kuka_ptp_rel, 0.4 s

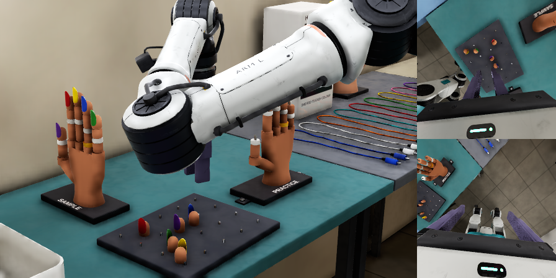R joints 116 5 -85 88 116 -98 86, 370 45 348, 0 0 -100, -1 -100 0, 128. L joints -46 55 59 126 -105 109 128, 227 495 134, 1 -1 -100, 85 53 0, 30. Torso joints 375. Camera -824 390 553, 94 8 -32, 8 -100 0

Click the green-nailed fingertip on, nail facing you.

L: PTP_REL {A1 -2.76, A2 -13.61, A3 2.54, A4 -1.37, A5 -8.71, A6 -1.93, A7 9.70}
